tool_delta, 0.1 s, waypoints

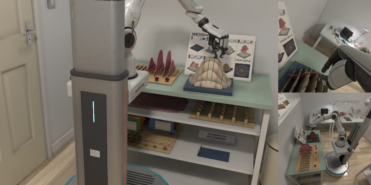R 469 418 1764, 10 99 -2, 91 -10 -40, 1, tips 21 51 177, 23 83 178, 9 62 102, -14 58 91, -31 56 81. Base. Camera 1372, 1 35 94, 100 -2 0

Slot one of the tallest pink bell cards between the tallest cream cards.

R542374479501499500501t500499500i500500500m500500502r500499502l501500503 B500500500
